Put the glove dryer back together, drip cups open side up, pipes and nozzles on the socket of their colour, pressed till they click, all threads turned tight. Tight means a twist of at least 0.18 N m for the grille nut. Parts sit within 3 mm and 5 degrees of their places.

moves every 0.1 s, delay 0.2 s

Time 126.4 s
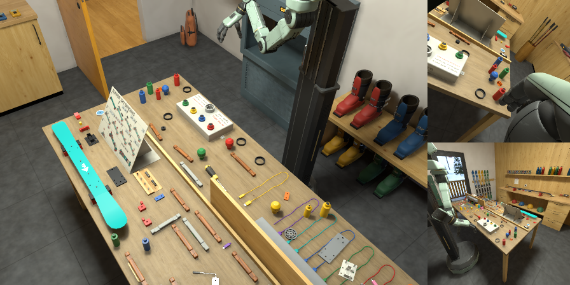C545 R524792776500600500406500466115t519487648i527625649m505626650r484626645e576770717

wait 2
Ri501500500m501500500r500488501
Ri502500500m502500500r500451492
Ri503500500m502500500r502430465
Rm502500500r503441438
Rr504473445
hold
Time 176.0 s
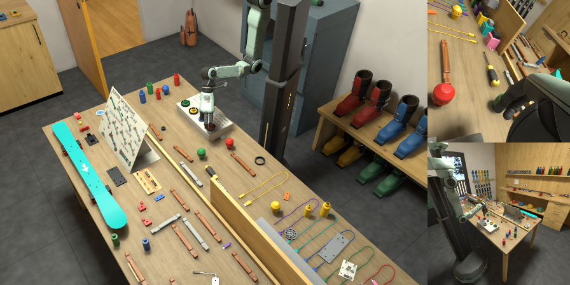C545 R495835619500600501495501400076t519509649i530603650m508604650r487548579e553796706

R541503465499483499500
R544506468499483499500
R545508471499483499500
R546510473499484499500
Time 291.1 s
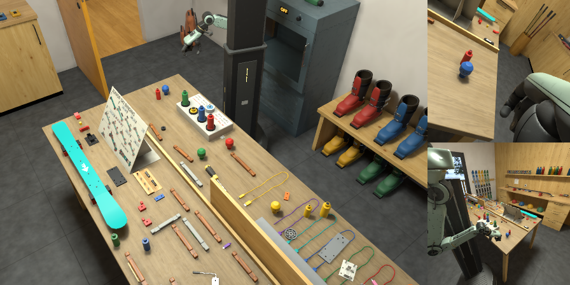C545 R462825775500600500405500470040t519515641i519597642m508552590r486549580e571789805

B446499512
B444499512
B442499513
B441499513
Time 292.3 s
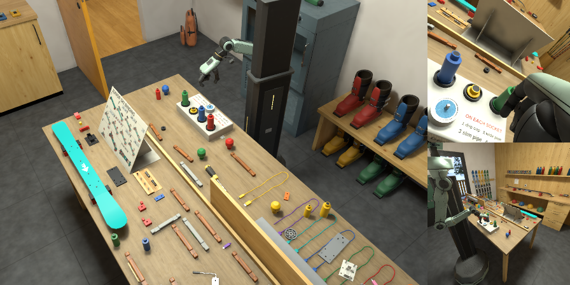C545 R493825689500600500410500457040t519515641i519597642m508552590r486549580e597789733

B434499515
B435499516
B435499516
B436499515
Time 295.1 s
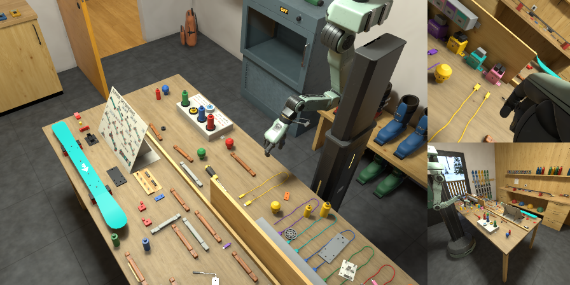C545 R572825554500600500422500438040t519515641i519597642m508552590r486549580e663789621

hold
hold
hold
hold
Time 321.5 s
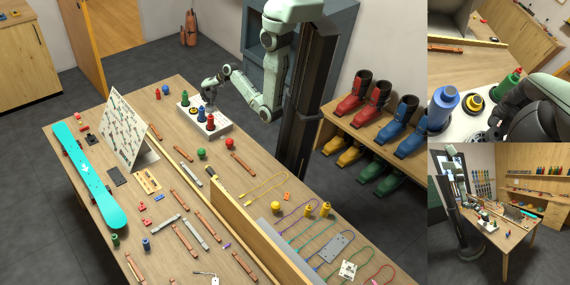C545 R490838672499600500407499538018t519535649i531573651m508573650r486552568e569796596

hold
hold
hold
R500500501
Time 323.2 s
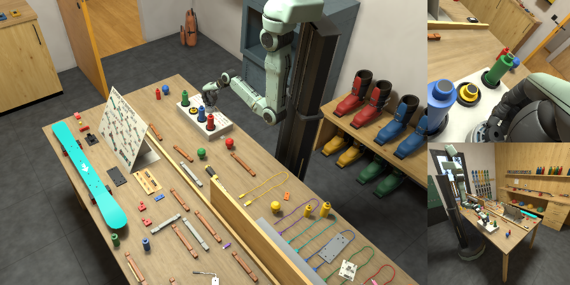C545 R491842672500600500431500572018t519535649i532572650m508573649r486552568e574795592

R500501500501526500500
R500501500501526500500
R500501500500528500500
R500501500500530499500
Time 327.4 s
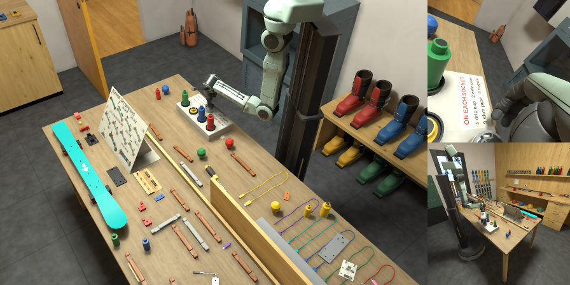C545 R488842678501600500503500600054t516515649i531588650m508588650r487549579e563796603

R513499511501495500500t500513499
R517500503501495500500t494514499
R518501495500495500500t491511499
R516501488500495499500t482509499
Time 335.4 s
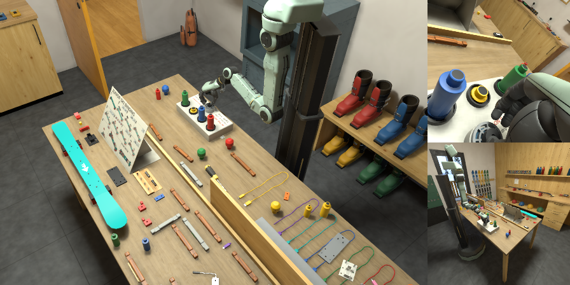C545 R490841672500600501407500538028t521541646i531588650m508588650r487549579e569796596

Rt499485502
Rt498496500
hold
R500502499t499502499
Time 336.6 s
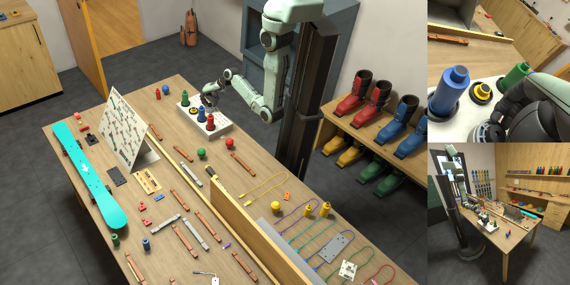C545 R491843671500600500407500538031t520531648i531581650m508581650r487549579e570796595

Ri500496500m500496500
Rt500504500i500496500m500496500
Rt500504500i500496500m501500500
Rt500504500i500496500m500501500
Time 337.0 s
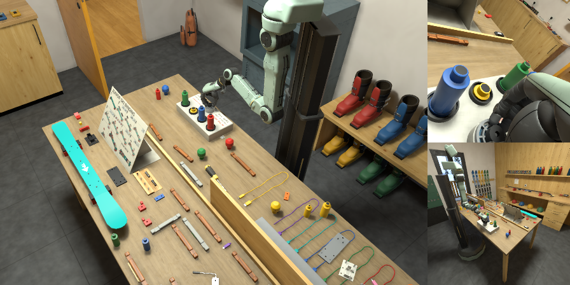C545 R491843672500600500407500538021t520535649i531575650m508576650r487549579e570796595

Rt500505499i499498500m500496499
Rt501516495i499493497m499490496r500500497
Rt502524492i498489496m499487495
Rt502521493r500500496
Rt502522493r500500497
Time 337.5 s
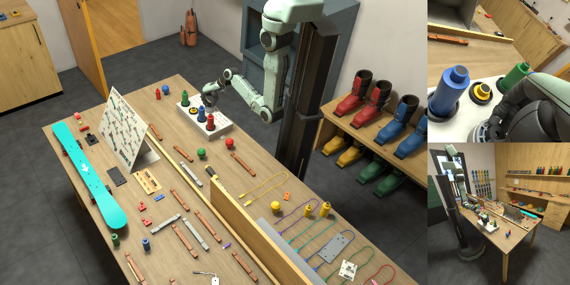C545 R491843671500600500407500538017t520538648i531573649m508575649r487549577e570796595

Rr500500497
Rm500489496r500500497
Rr500501497
hold
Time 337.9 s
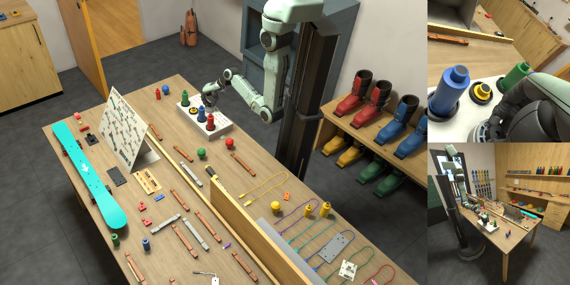C545 R491843671500600500407500538017t520538648i531573649m508574649r487549573e570796595

R500500500500506500500r500501497
R500500500500517500500
R500500500500524500500r500501497
R500500500500526500500t502523492i498489496m499488495
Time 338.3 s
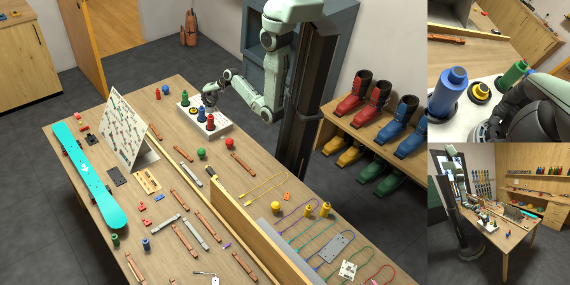C545 R491843671500600500413500549017t520538648i531573649m508574650r486550570e571796593

R500500500501525500500t503526491i498487496m499487495r500501498
R500500500501525500500t504529489i498486495m499485494r500501499
R500500500500524500500t504531488i497485495m500485493
R500500501500516500500t504526491i497488496m500487495
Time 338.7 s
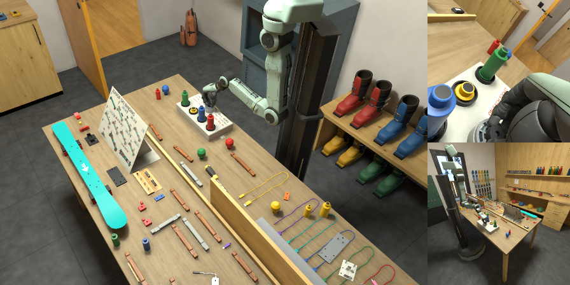C545 R491843671500600500438500578016t519538648i531572649m507574650r486551567e576795592

Rt504527490i497487495m500486494
R500500500500501500500t504529489i497486495
Rt504531488
R500500501500501500500i497485495m500485494
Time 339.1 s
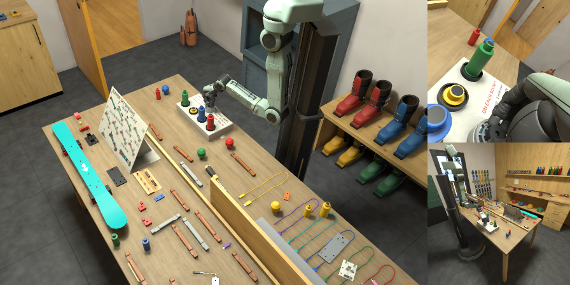C545 R491843671500600501450499587016t519538648i531573650m508574650r486552567e576795593

R500500500500510500500m500485493
R500500500499520500500
R500501500499526500500
R500501500500528500500
R501500500500529499500
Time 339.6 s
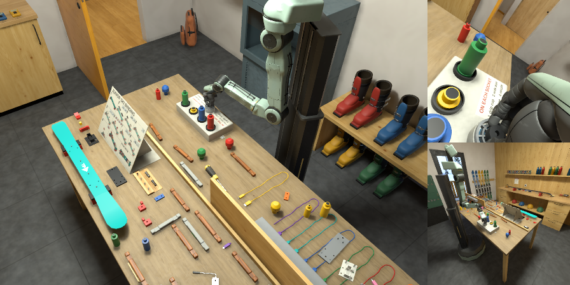C545 R491843671500600500469500595016t519538648i531573650m508574650r486552567e574796596

R501500500499528499500
R501500500499520500500
Rt507530488
R502500500
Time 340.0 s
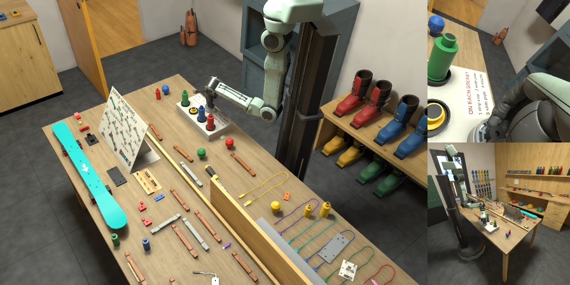C545 R490843671500600500510500599016t517538648i531572650m509575650r486552567e567796601

hold
Rt507528490i497487495m499485494
Rt503513496i499494498m499493497
Rt499500500i499500500m500500501
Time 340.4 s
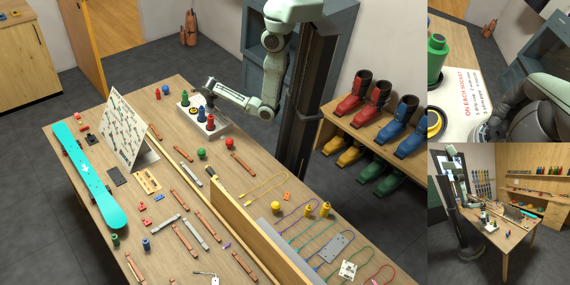C545 R490843671500600500513500599016t517538648i531572650m509575650r486552567e567796601

Rt500499500i500501500m500501500
hold
Rt500500499i500501500m500501500
R501501500500500500500t500499500i499501500m500502500
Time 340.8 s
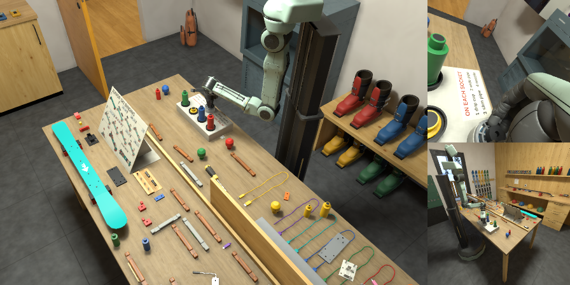C545 R491843672500600500514500599020t517536649i532574650m508576650r486552567e567796601

Rt500495500i499506500m500506500r500499502
Rt501493500i499509499m500508499r500498506
Rt502492500i499510499r500497508
Ri500505500m500502500r500498508
Rt501500500i500500501r500499506
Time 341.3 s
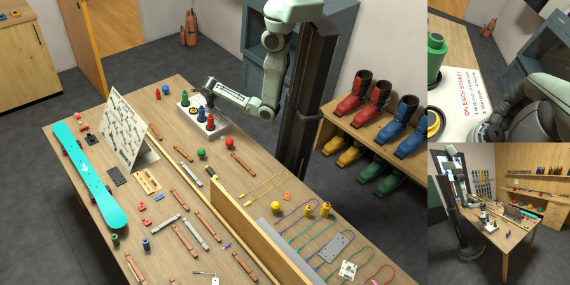C545 R491843672500600500514500599032t518530648i531581650m508583650r487550571e567796601

Rr500500504
Ri500498500m500499500
Rt500501500
R500500500500491500500
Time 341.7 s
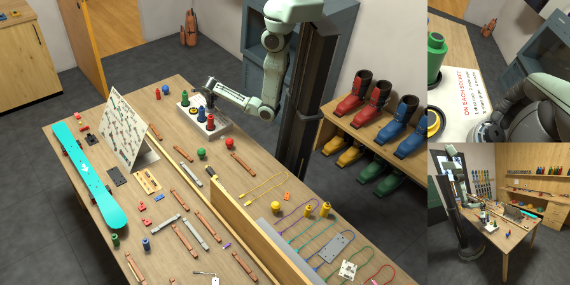C545 R491843672500600500514500599036t519529648i531583650m508583650r487548579e567796601

R500500500500479500500
R500500499500473500500
R500500499500472500500i500499500
R500500500500472501500
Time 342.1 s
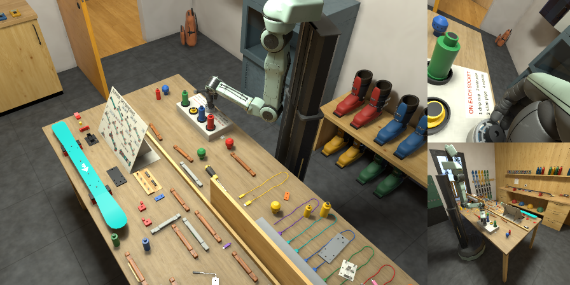C545 R491843672501600500487500599035t519529648i531584650m508582649r487548579e572796598

R500500500500473501500
R500500500500474501500i500497499
R500500500500475501500
R500500500500475500500
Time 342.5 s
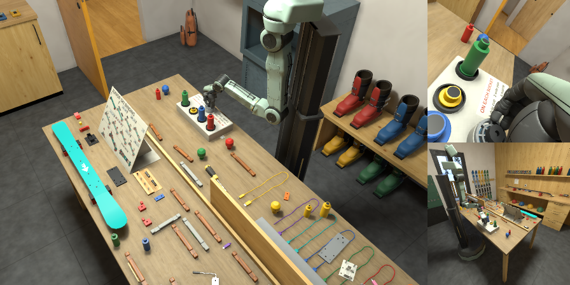C545 R491843672500600500448500585035t519529648i531584650m508582649r487548579e576795593

R501500500500475500500
R501500500500475500500
R500500500500475500500
R499500501500475500500i500501500
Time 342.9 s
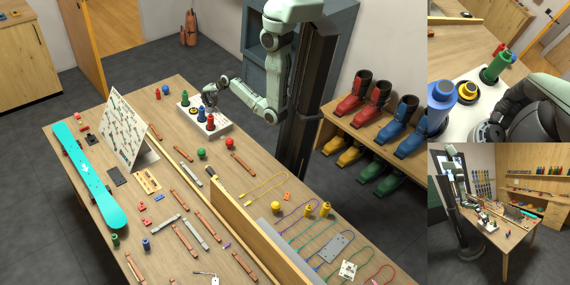C545 R491843671500600500419500559034t519529648i531582649m508582650r487548579e573795592

R500500500500483500500
Rm500499500
Rt500504500i500497500m500496500
hold
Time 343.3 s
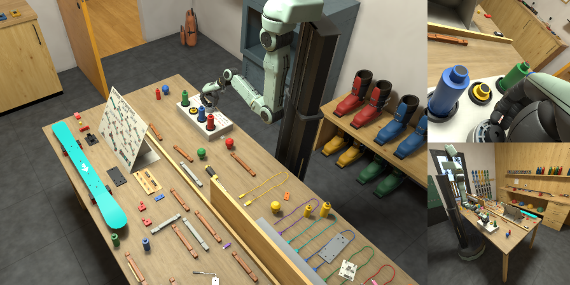C545 R491843672500600500407500537034t519529648i531582649m508582650r487548579e570796595

Rt500504500m500495500
R500500501t500503500i500497500m500495500
Rt500503500m500495500
R500500500t500503500i500497500m500495500
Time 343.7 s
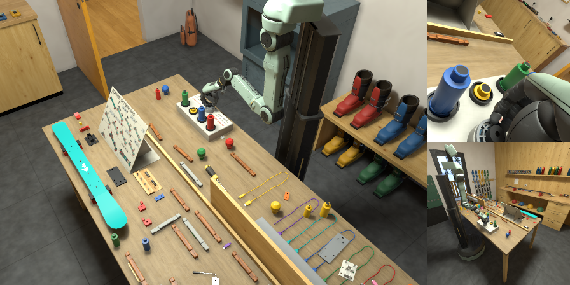C545 R491843672500600500407500538025t520533648i531579649m508576650r487548579e570796595

Rt500499500i500497500m500501500
Ri500497500
Ri500497500m500501499
Ri500497500
Rt500504499i500499500m500497499
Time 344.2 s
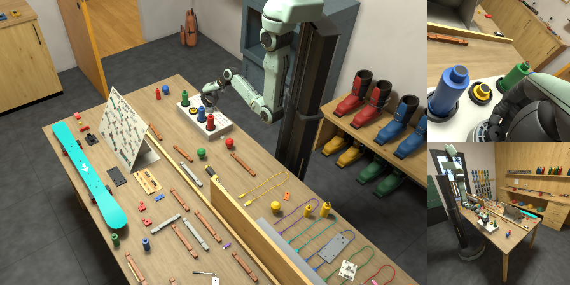C545 R491843672500600500407500538022t520533648i531574650m508576649r487548579e570796595

Rt501515497i499495499m499493498r500500498
Rt501516496i499494498m499492497r500500496
Rt501516495i498493497m500492497
Rt502518494i498491496m500491496r500500497
Rt502520494i498490497m500490496r500500497
Rt502521494m499489496r500500497
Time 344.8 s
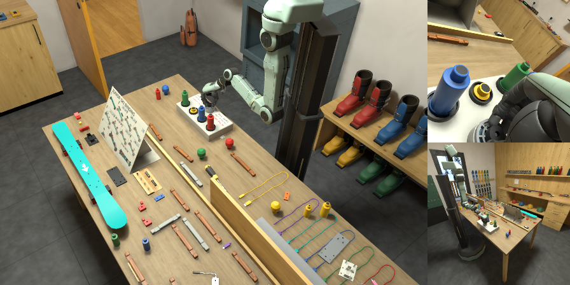C545 R491843671500600500407500538018t520536648i530574649m508575649r487548575e570796595

Rt502522493i499489497r500501497
R500500500500501500500m499488495r500501497
R500500500500510500500t502523492r500501497
R500500500500521500500t502524492i498489496r500501497
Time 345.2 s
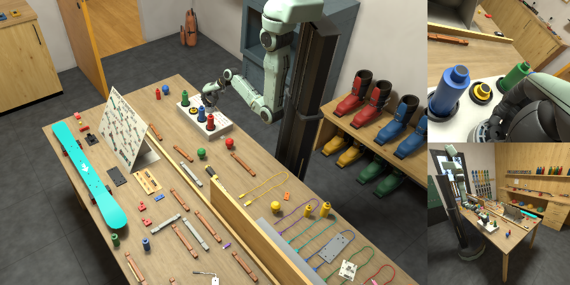C545 R491843671500600500408500538018t520537648i531573649m508574649r487549571e570796595

R500500500500526500500t502526491i498488496m500487494
R500500501500526500500t505529489i498488495m499484493r500501498
R501500501500525500500r500502499
R501500501500525500500t509529489i497490496
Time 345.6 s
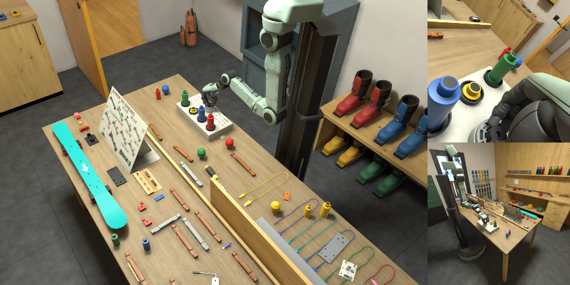C545 R490843671500600500427500568016t515538647i531570649m508576650r486550568e574795592

R501499501500522500500t511528490
R501499502501512500500
hold
Rt515528490i497490496m500483492
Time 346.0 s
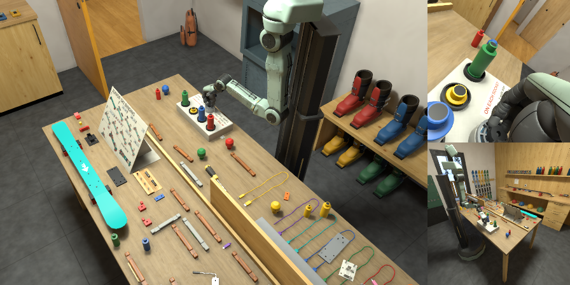C545 R490843671500600501449499586014t512539647i531570648m507575649r486552568e576795593

R501499502499501500500
hold
R501499501
R501499501500504500500
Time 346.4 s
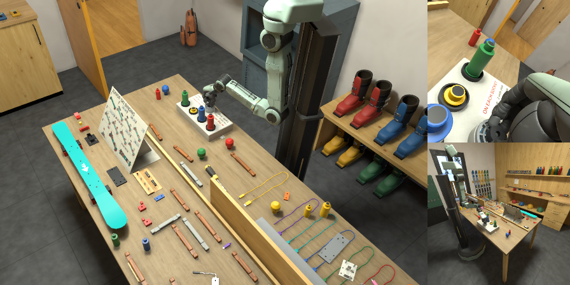C545 R491843671499600500450500586015t514538647i531571649m508574649r486552568e576795593

R501499501500512500500t514528490i497488496
R501499501500520499500
R501499501500523499500
R501500501500520500500t515528489i497488495
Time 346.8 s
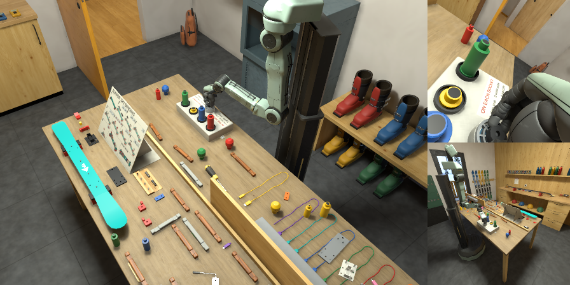C545 R490843671500600500464500593015t515539647i531571649m508575649r486552568e575795595

R502499501500512500500
R502499501
hold
Rt516529489
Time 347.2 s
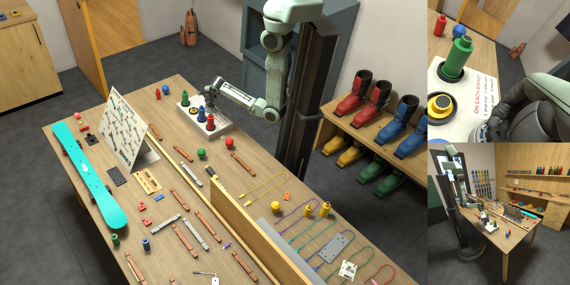C545 R490843671499600501482499598015t515538647i532570648m508575649r486552568e574796597

R502499501499499499500t511519494i498493497m499488495
R502499501499492499500t503505499i499498499m500497499
R502499501500488500500t499500500i500501500m500501500
Rt499500500
R502500501500498500500t499500500m500501500
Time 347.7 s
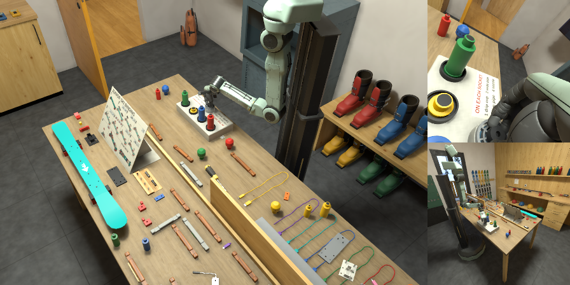C545 R490843671500600500473500596017t515537648i532571649m508575650r486552568e575796596

R501500500t499500500i499500500m500501500
Rt500497499i500503500m500504500
Rt502493499i500509500m500507500r500498504
Rt503490500i500514500m500508500r500497508
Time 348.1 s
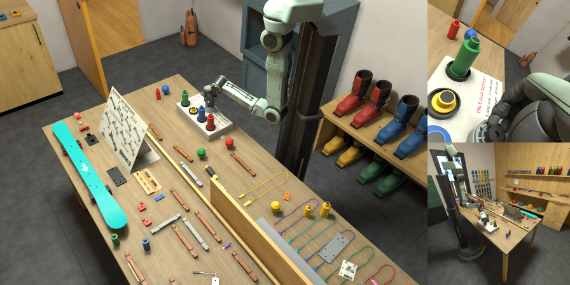C545 R490843672500600501469499595021t515535648i532573649m508577650r486552568e575796596

Rt503493501i499511501r500497508
Rt502497501i499504501r500499506
Rt502500501r500499504
Rr500500503
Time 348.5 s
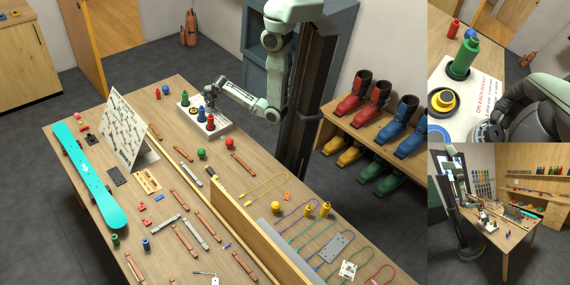C545 R491843672500600500469500595041t518526648i531587650m508585650r487549576e575796595

R500497500
R499487498500498500500r500500501
R496477492500494500500t500498500i500502500m500502500
R491470479500486500500t500494500i500506500m500506500
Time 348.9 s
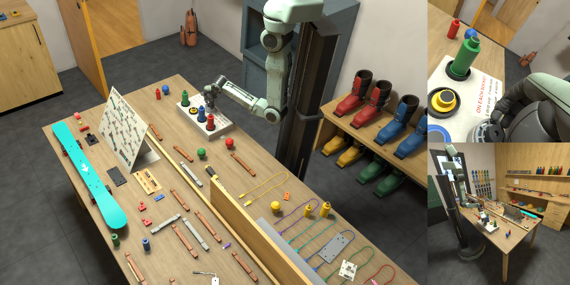C545 R491842671500600500469500595040t519527649i531585650m508586650r487549579e575796596

R486468468499478500500t500492500i500508500m500508500
R483468462499473500500
R482468460500471500500
R483469458499470500500
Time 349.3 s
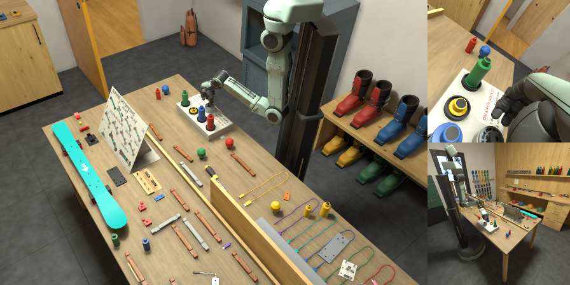C545 R486828661500600500446500584053t519520649i531592650m508592650r487548579e577795595

R484472456499470500500
R487475455499469500500
R492479454499468500500
R496483452498468500500
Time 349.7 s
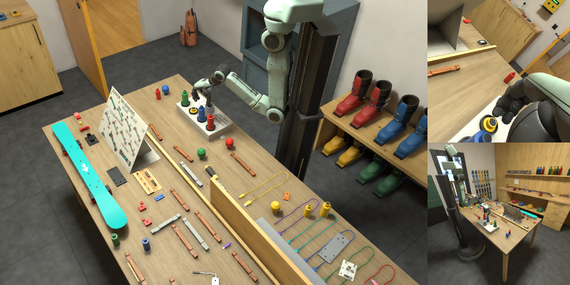C545 R479815642500600501414499551056t519519649i531594650m508594650r487548579e577795597

R499487451498469500500
R502490451499469500500
R505493450499468500500
R508495450498468500500
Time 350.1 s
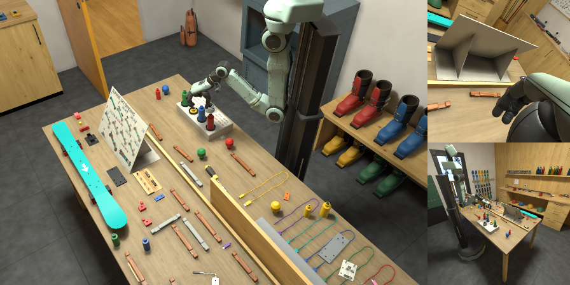C545 R477808620500600501400500505056t519519649i531594650m508594650r487548579e577796598

R510497449498468499500
R512500449498468499500
R513501449498468500500
R516502449499469500500
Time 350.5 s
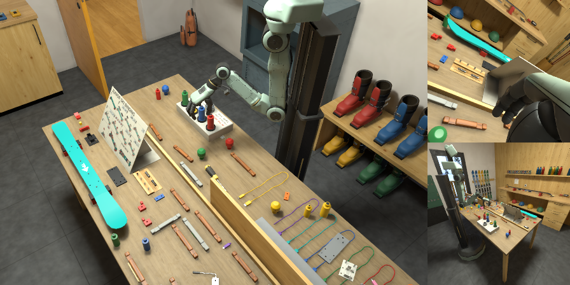C545 R481806598500600501410500457056t519519649i531594650m508594650r487548579e576796600

R520504450499469499500
R524505451498468499500
R527505453498468499500
R531505456499469499500
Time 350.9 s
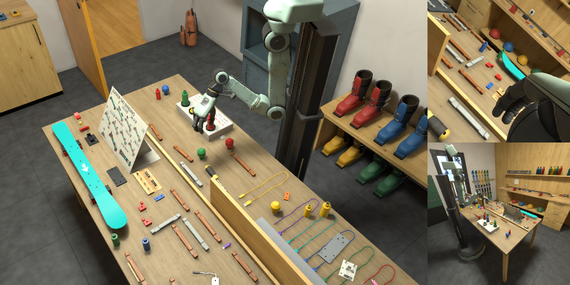C545 R490808573500600501445501416056t519519649i531594650m508594650r487548579e575796603

R534506458499470499500
R537507460498471499500
R539508462498472499500
R542508464499472499500
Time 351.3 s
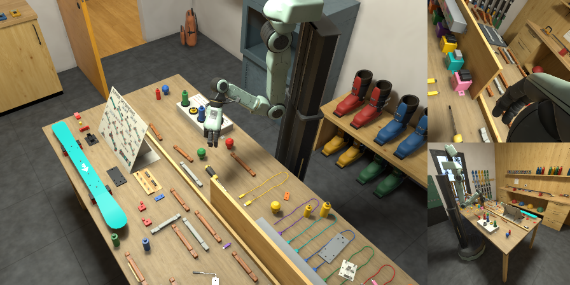C545 R505810554499600501489501401056t519519649i531594650m508594650r487548579e574796606

R543508467499473499500
R544508469499474499500
R545508470499474499500
R545508472499476498500
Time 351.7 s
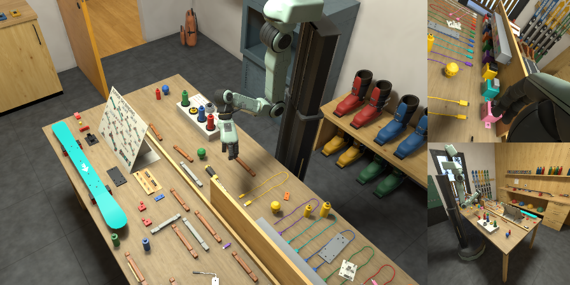C545 R521813541499600501525501403056t519519649i531594650m508594650r487548579e573796609

R546509474499477498500
R547509476499477499500
R548509477499477499500
R549509477499478498500
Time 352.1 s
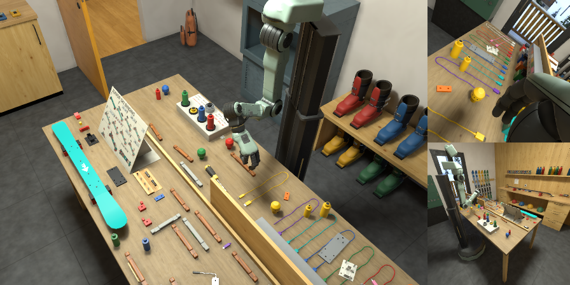C545 R544817527499600501563502422056t519519649i531594650m508594650r487548579e569796609

R550509478499478498500
R550509478499478498500
R550510478499479498500
R549509478500479499500
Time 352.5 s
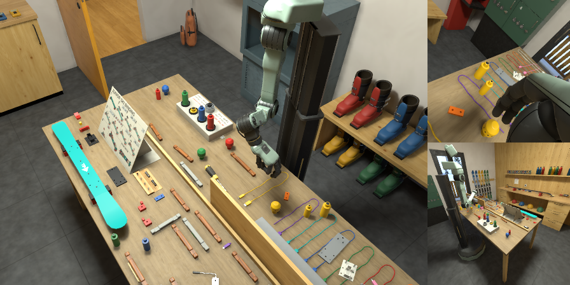C545 R564821518499600501583501445056t519519649i531594650m508594650r487548579e564796603

R550509478500478499500
R550510478499478498500
R550510479499479498500
R550509479500479499500
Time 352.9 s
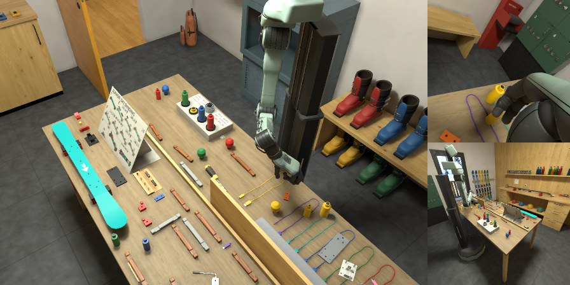C545 R585825509499600501597501475056t519519649i531594650m508594650r487548579e563796589

R551510479500479499500
R551511480500480499500
R550512482500481499500
R549514484499482498500
